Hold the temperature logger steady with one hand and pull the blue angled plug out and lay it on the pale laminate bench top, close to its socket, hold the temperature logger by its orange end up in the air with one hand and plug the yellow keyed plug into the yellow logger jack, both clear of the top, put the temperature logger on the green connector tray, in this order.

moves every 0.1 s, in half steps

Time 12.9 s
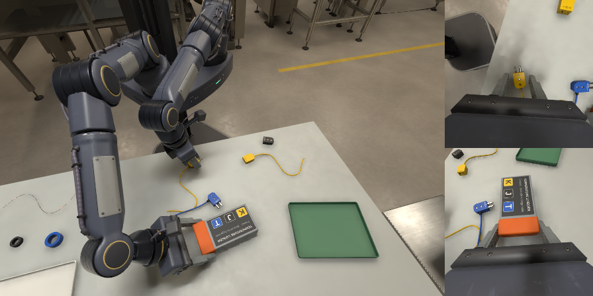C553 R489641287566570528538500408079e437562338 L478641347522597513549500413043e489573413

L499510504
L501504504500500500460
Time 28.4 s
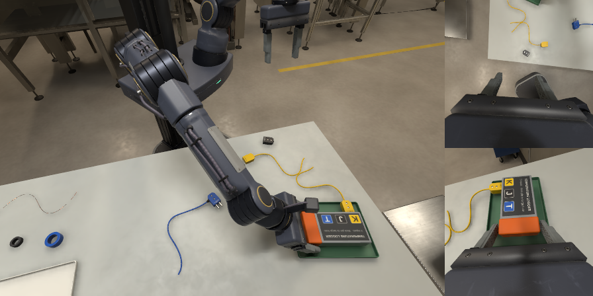C553 R556640291572569500500500400090e470564346 L544580388508597475403501474071e548520481

R487450501
R481432502
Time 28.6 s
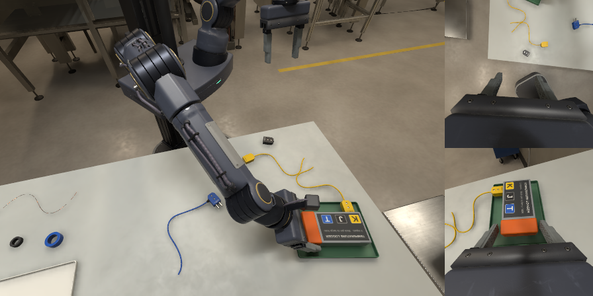C553 R555636291572569499499500400090e469560347 L544580388508597475403501474071e548520481

R470416504
R465412502
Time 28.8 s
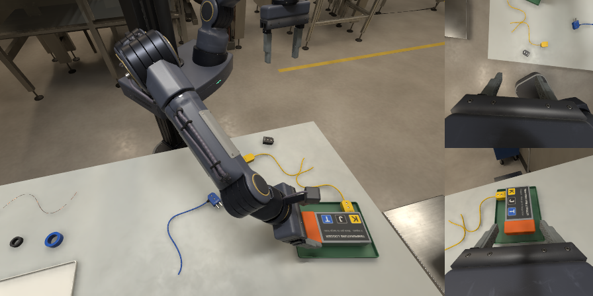C553 R552627291572569499499500400090e466554348 L544580388508597475403501474071e548520481

R463414502
R470432504
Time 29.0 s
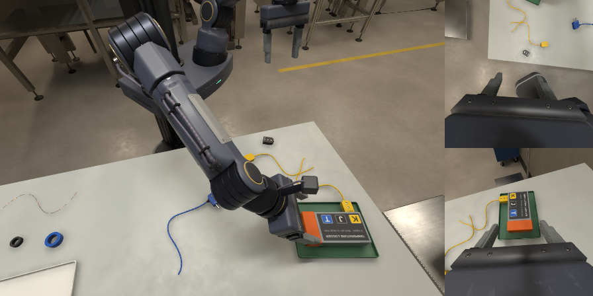C553 R548618291572569499499500400090e463547350 L544580388508597475403501474071e548520481

R479454503
R489476502
